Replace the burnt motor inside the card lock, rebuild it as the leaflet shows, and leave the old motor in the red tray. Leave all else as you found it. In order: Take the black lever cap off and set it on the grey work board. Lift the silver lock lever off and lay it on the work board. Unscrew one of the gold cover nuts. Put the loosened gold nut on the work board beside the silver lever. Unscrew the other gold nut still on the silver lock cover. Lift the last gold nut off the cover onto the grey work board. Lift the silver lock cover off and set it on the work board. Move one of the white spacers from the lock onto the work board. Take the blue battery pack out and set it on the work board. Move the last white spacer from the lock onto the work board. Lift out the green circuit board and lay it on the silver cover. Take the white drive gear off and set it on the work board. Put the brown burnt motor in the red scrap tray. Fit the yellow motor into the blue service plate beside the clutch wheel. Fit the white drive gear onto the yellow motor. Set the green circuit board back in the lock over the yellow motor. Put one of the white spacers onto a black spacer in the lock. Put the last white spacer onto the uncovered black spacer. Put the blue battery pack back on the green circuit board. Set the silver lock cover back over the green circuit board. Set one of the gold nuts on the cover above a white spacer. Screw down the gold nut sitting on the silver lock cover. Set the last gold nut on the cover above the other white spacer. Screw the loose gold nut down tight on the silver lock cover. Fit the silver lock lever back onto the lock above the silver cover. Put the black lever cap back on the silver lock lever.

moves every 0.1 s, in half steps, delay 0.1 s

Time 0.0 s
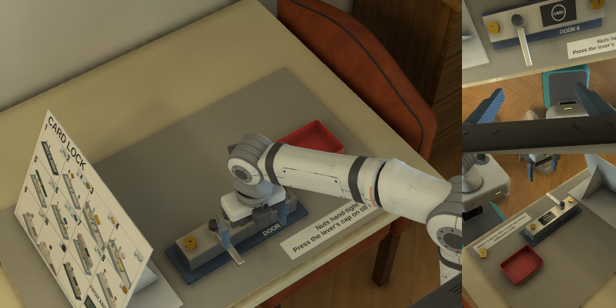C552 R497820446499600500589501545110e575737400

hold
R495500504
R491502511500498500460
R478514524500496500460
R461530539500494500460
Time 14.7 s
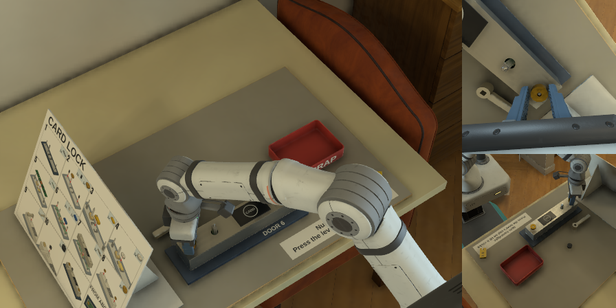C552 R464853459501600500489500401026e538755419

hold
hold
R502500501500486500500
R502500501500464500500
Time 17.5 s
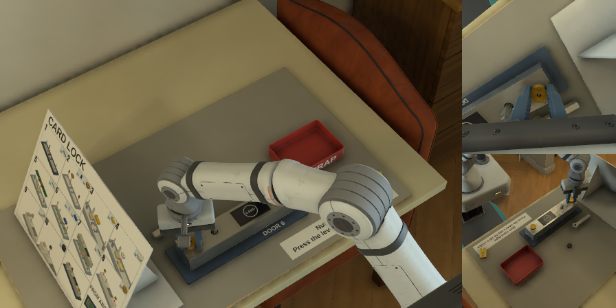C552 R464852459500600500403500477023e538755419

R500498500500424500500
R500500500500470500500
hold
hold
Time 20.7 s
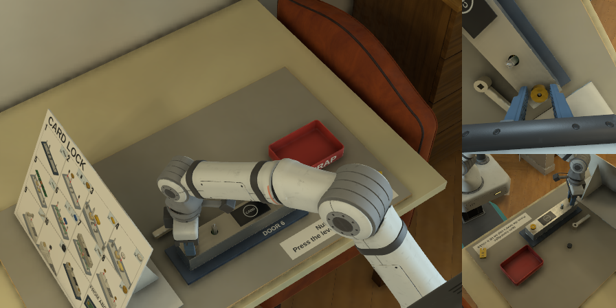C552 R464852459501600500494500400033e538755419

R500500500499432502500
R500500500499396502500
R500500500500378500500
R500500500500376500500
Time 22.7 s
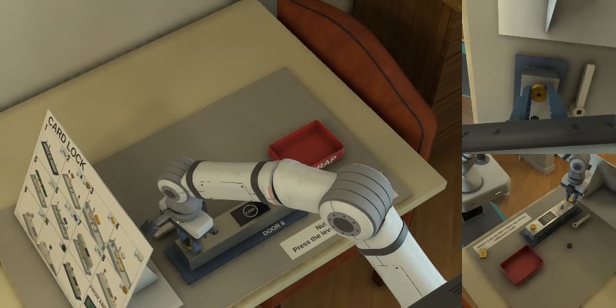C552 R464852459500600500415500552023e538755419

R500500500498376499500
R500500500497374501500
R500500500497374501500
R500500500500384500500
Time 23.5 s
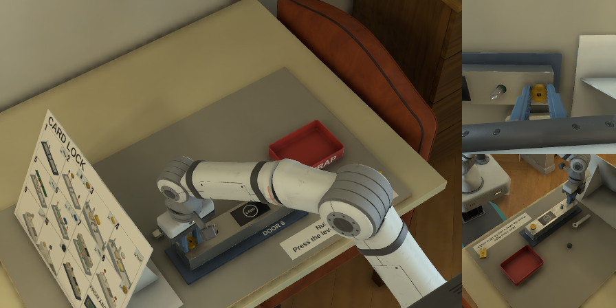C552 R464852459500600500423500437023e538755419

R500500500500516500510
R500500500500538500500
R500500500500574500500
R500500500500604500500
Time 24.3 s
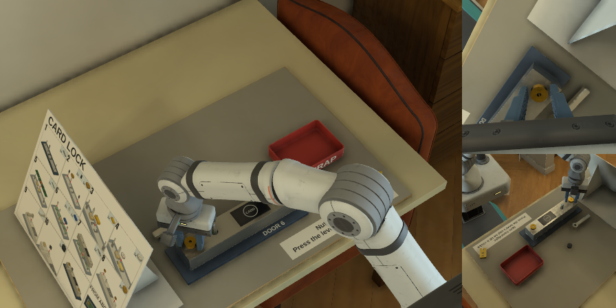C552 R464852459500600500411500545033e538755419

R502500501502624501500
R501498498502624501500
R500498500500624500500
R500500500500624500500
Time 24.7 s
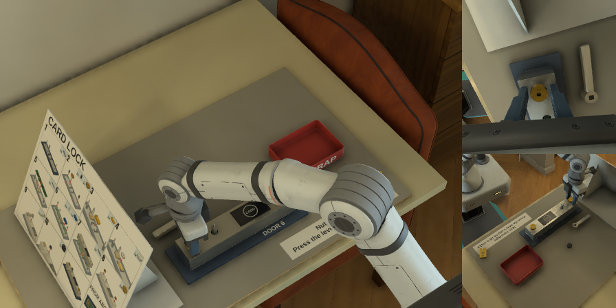C552 R464852459500600500469500595033e538755419

R500500500501624498500
R500500500501624498500
R500500500500626500500
R500500500500626500500
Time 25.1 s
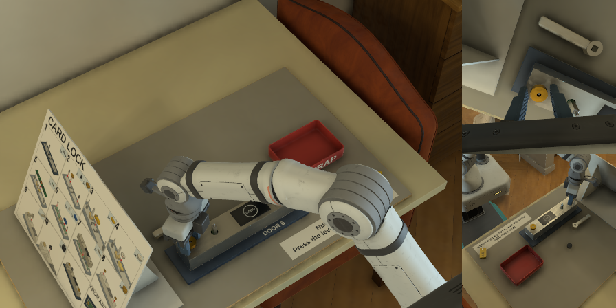C552 R464852459500600500554500584033e538755419

R501498498502624501500
R500500500503624499500
R500500500501624498500
R500500500500624500500
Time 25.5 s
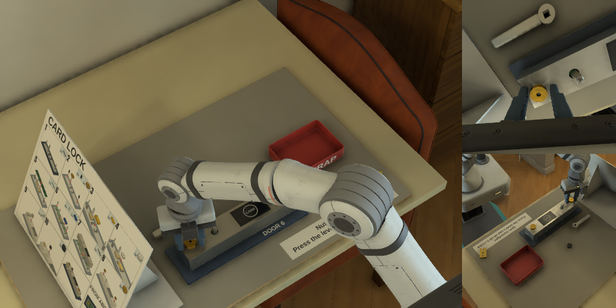C552 R464852459500600500599500510033e538755419

R500500500502624501500
R500498500502626501500
R500500500500626500500
R500500500500624500500
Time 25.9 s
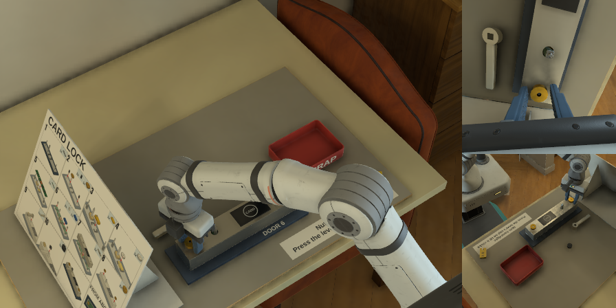C552 R464852459500600500561500421033e538755419

R500500500501624498500
R500498500503614499481
R500500500502560501500
R501500498500494500500
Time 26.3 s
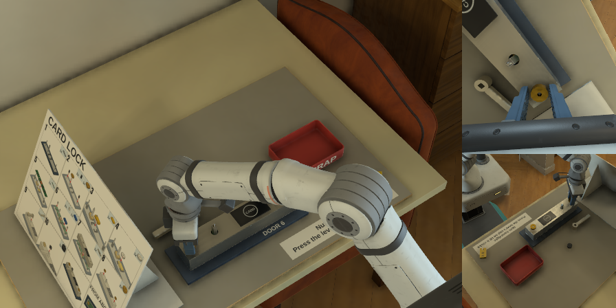C552 R464852459500600500495500400027e538755419

R500500500498432499500
R500500500498394499500
R500500500499378502500
R500500500497376501500
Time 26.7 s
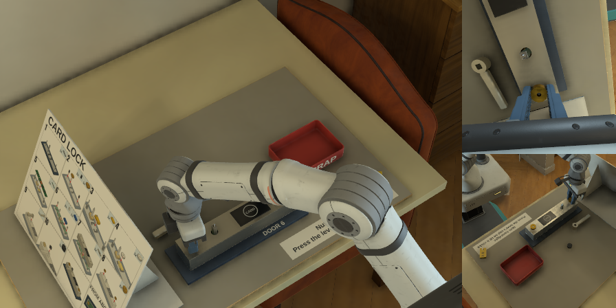C552 R464852459500600500546500411023e538755419

R500500500497376501500
R500500500498376499500
R500500500498376499500
R500500500498374499500
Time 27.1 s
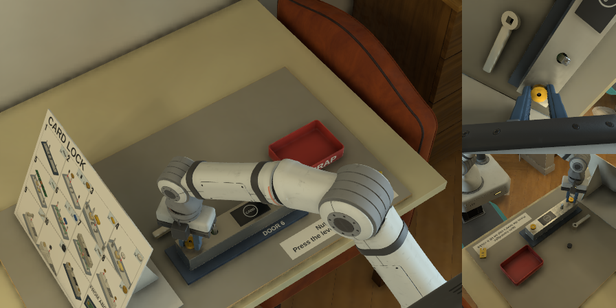C552 R464852459500600501600500491023e538755419

R500500500498374499500
R500500500498376499500
R500500500498376499500
R500500500498376499500
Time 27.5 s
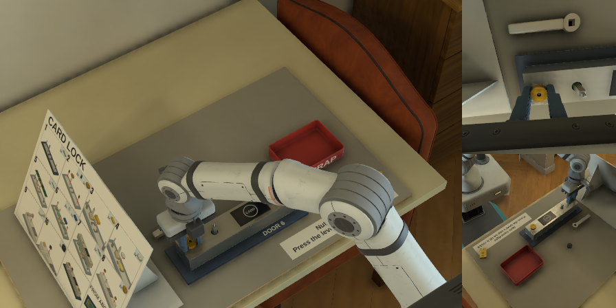C552 R464852459500600501569500572023e538755419

R500500500498374499500
R500500500498374499500
R500500500498376499500
R500500500498376499500
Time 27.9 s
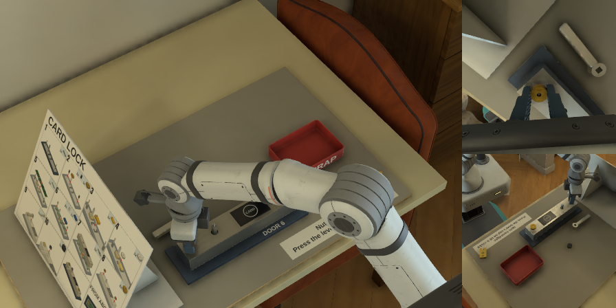C552 R464852459500600500498500600023e538755419

R500500500498376499500
R500500500498376499500
R500500500498374499500
R500500500498374499500
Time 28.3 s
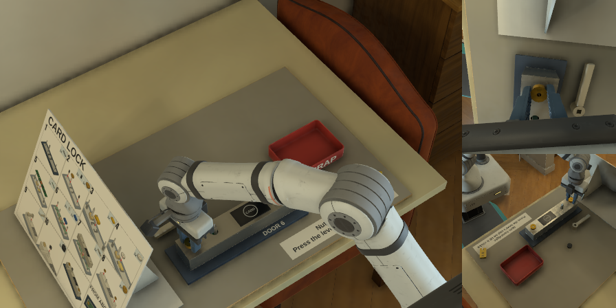C552 R464852459500600501415499552023e538755419

R500500500498376499500
R500500500498376499500
R500500500498376499500
R500500500498384499500
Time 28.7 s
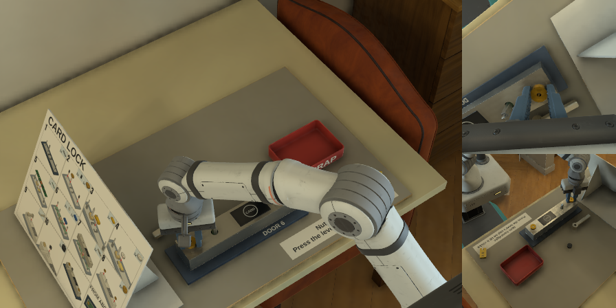C552 R464852459499600500406500466023e539755419

R500500500498424499500
hold
R500500500498494499500
hold
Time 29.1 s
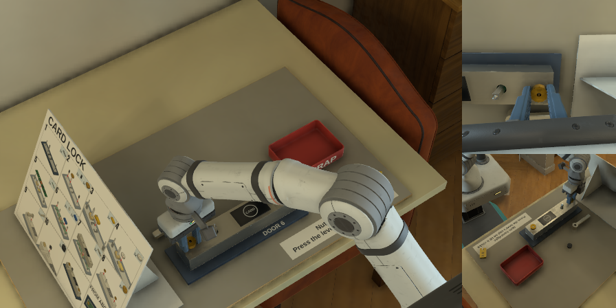C552 R464852459500600500423500437023e538755419

hold
R500500500500516500510
R500500500500538500500
R500500500500574500500
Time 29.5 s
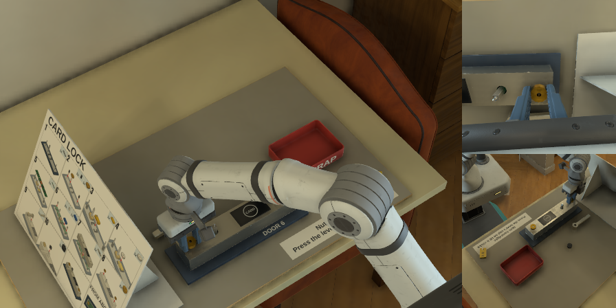C552 R464852459500600500416500446023e538755419

R500500500501604498500
R500498500501620498500
R500498500500624500500
R502500501502626501500
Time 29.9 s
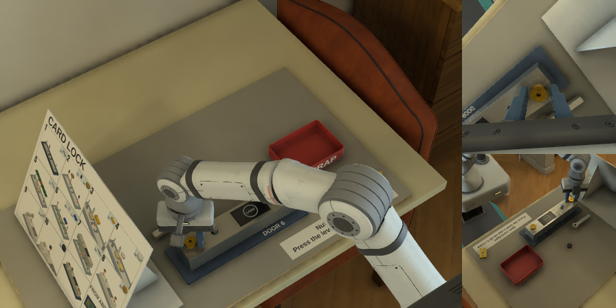C552 R464852459500600500403500524033e538755419

R502500501503626499500
R499500497501624498500
R498500499500624500500
R500500500500624500500
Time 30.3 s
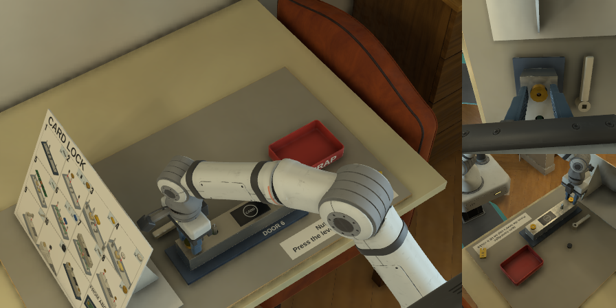C552 R464852459500600500448500586033e538755419

R502498501500624500500
R500498500501624498500
R500500500503626499500
R500500500503626499500
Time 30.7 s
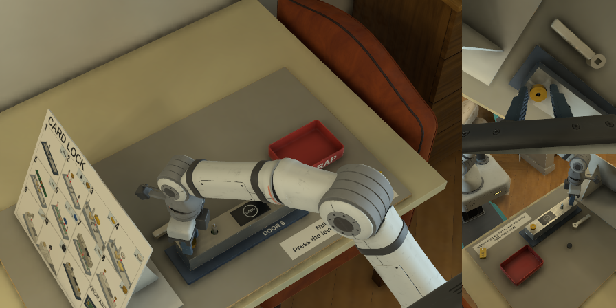C552 R464852459500600500545500589033e538755419

R501500498502624501500
R500500500500624500500
R500500500500624500500
R500500500500624500500
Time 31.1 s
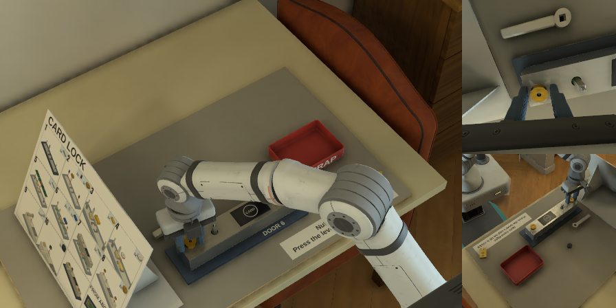C552 R464852459500600500598500521033e538755419

R501498498502624501500
R500498500503626499500
R500500500501626498500
R500500500500624500500
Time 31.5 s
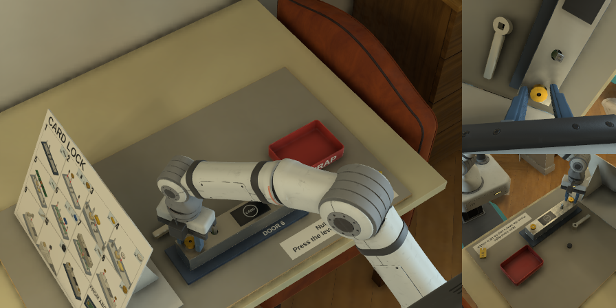C552 R464852459501600500577499437033e538755419

R502500501502624501500
R500498500502624501500
R500500500500614500481
R500500500500560500500
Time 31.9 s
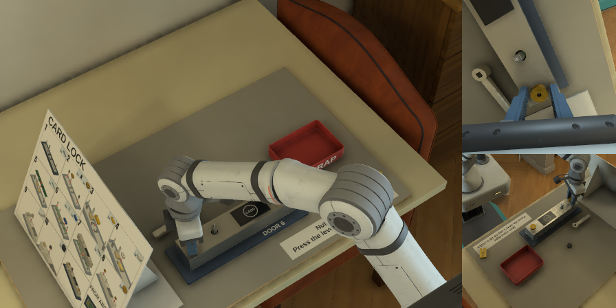C552 R464852459500600500502500400033e538755419

R500500500500494500500
R501500498500432500500
R500498500500396500500
R500498500500378500500
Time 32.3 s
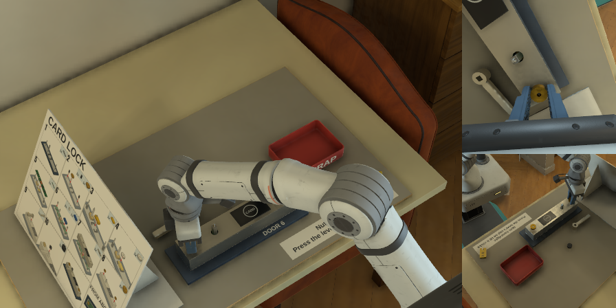C552 R464852459500600500525500403025e538755419

R500498500500376500500
R500498500498376499500
R500498500497376501500
R500498500497374501500
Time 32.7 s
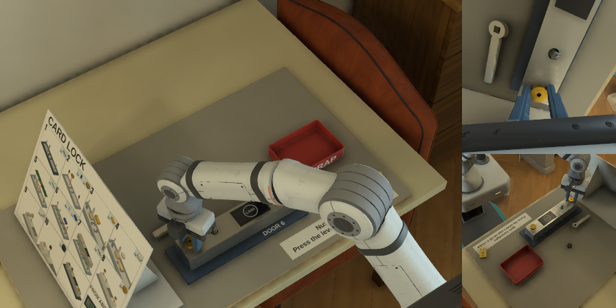C552 R464852459500600500595500469024e538755419

R500498500498374499500
R500498500500376500500
R500498500500376500500
R500498500498374499500
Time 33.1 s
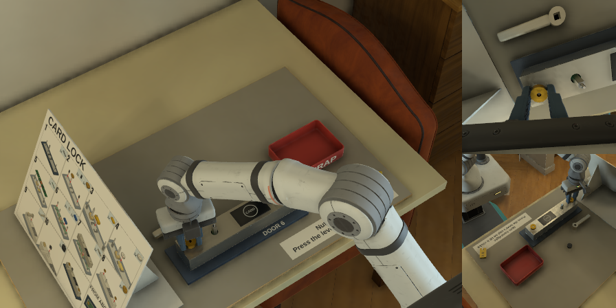C552 R464852459500600500589500545024e538755419

R500498500497374501500
R500498500497376501500
R500498500499376502500
R500500500499376502500
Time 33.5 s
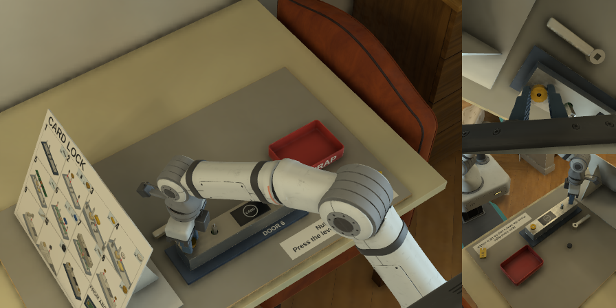C552 R464852459500600500510500600024e538755419

R500500500498376499500
R500500500498376499500
R500500500498374499500
R500500500497374501500
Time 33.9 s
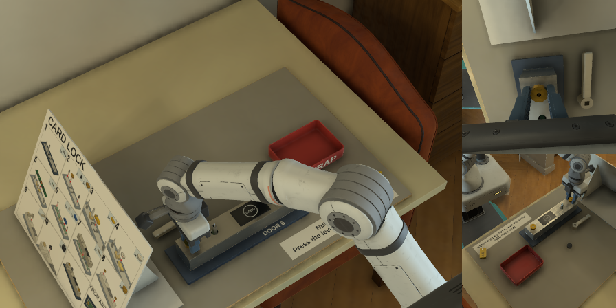C552 R464852459500600500437500577024e538755419

R500500500497376501500
R500500500498376499500
R500498500500374500500
R500498500500374500500
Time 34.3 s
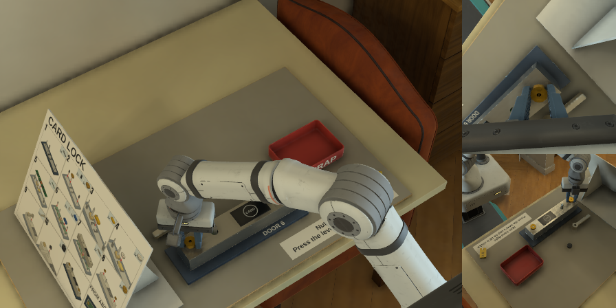C552 R464852459500600500400500499024e538755419

R500498500500384500500
R500498500499426502500
R500500500500470500500
hold
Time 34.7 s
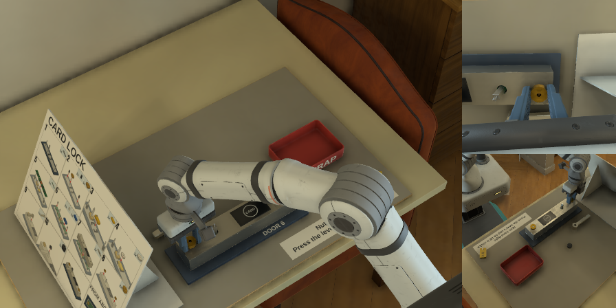C552 R464852459500600500422500437024e538755419

hold
R500500500500516500510
R500500500500538500509
R500500500500574500500
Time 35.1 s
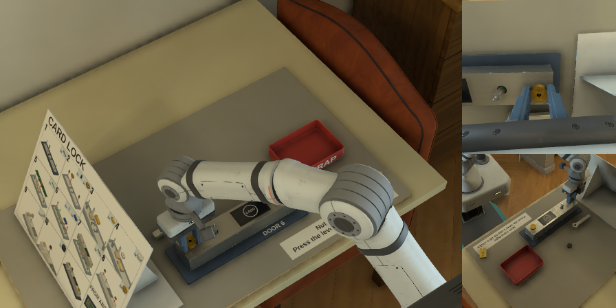C552 R464852459500600500416500447027e538755419

R500500500500604500500
R500498500500620500500
R500498500501624498500
R500500500501626498500
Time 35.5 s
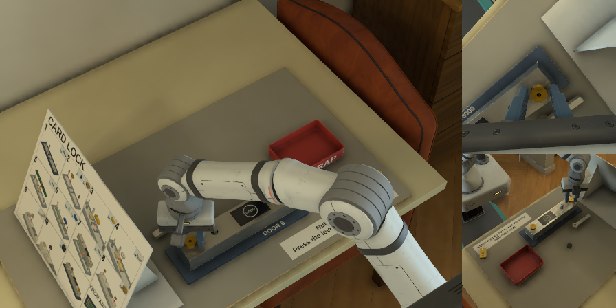C552 R464852459500600500403500524033e538755419

R500500500503626499500
R502500501502626501500
R501498498500624500500
R500500500500624500500
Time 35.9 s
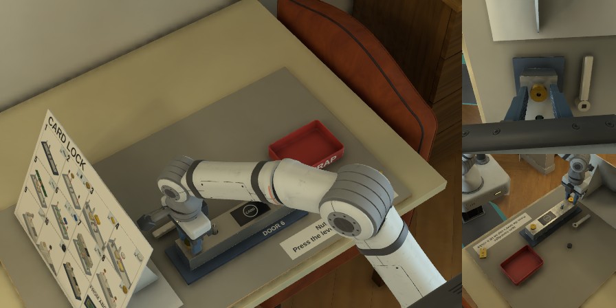C552 R464852459500600500458500591033e539755419

R500500500501624498500
R500500500501626498500
R500500500502626501500
R500500500502624501500
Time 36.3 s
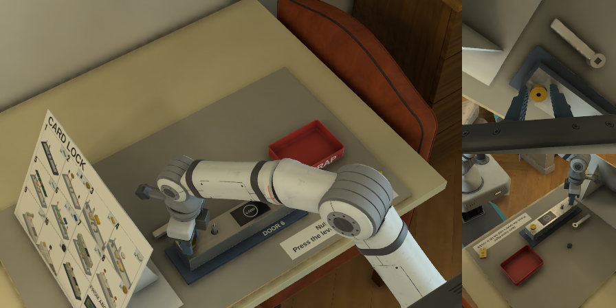C552 R464852459500600500535500594033e538755419

R501498498500624500500
R500498500500624500500
R500500500501626498500
R500500500501626498500
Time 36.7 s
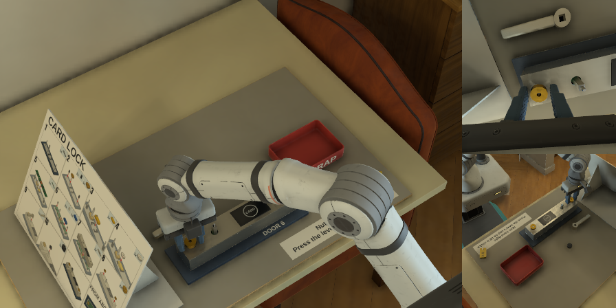C552 R464852459500600500595500531033e538755419

R500500500502624501500
R500500500502624501500
R501498498500614500481
R500500500500560500500
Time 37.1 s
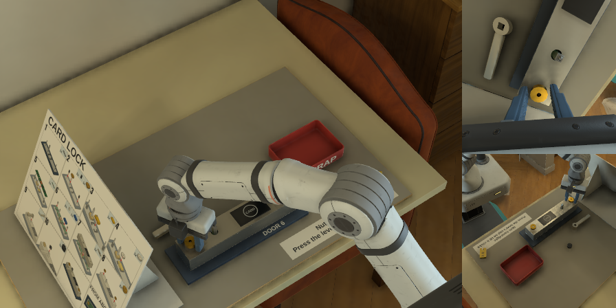C552 R464852459500600500584500446033e538755419

R502500501500494500500
R500498500500432500500
R500498500500394500500
R500498500500378500500
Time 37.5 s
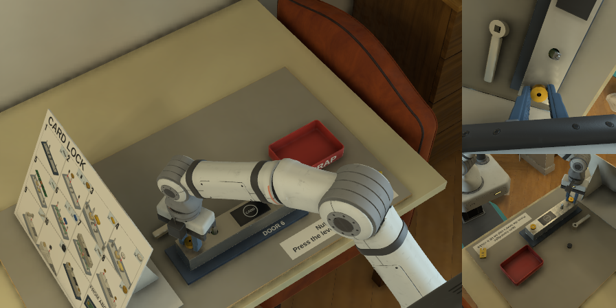C552 R464852459500600500595500469025e538755419

R500498500498376499500
R500498500497376501500
R500498500497376501500
R500496500500374500500
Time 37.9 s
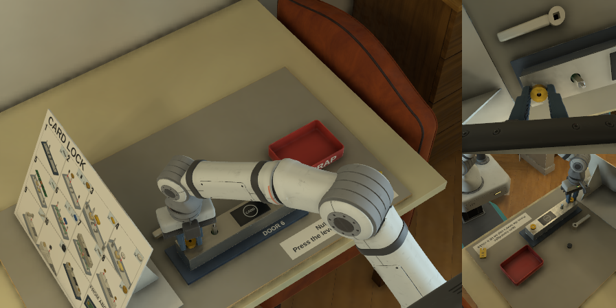C552 R464852459500600500584500554025e538755419

R500496500500374500500
R500496500499376502500
R500496500497376501500
R500496500497374501500
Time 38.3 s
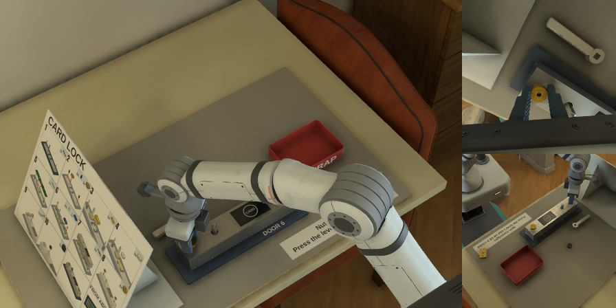C552 R464852459500600500510500599025e538755419

R500496500498374499500
R500496500499376502500
R500496500499376502500
R500494500497376501500
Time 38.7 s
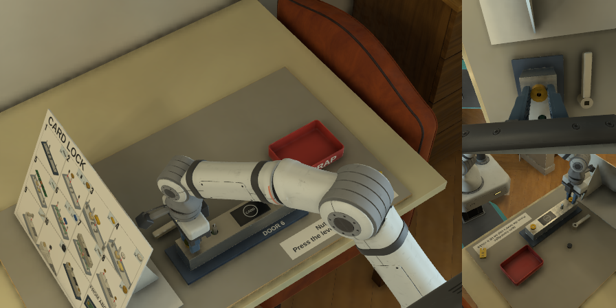C552 R464852459500600500437500577025e538755419

R500494500498374499500
R500494500498374499500
R500494500500374500500
R500494500499376502500
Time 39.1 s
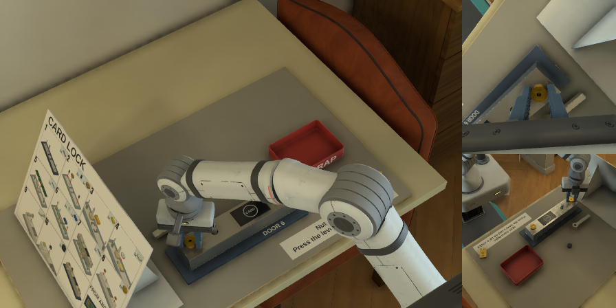C552 R464851459500600500400500499025e538755419

R501498498497384501500
R502500501498426499500
R500500500500470500500
hold
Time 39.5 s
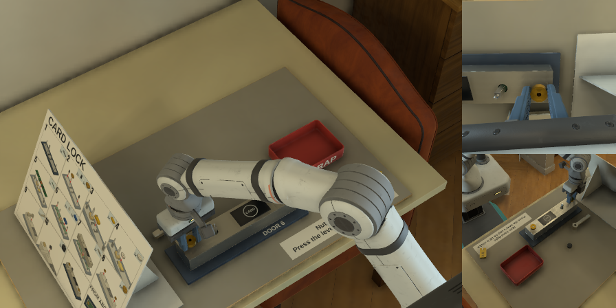C552 R464851460500600500422500437025e539755419

R501500498
R501498498
R500486500
R502472501500502500500
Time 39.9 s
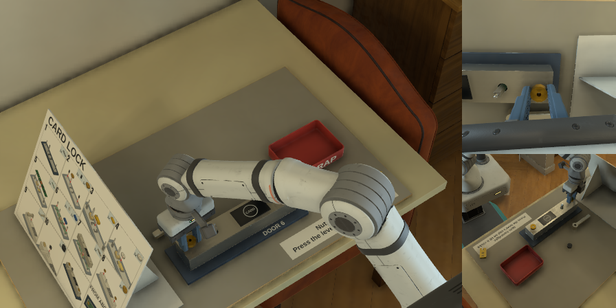C552 R464850459500600500423500437025e539754419

R501456506500512500500
R501450510500530500500
R496468521501562498500
R496494533501592498500
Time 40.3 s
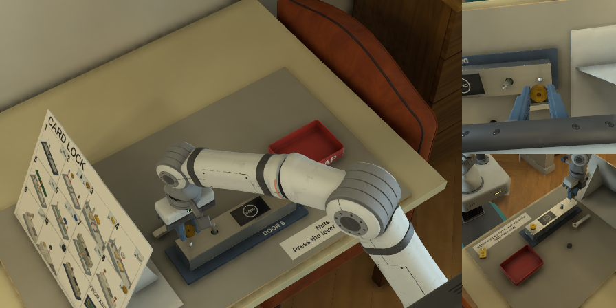C552 R464842461500600500414500449025e541753418

R494512539501608498500
R496516540502616501500
R496516540502618501500
R495516542502618501500
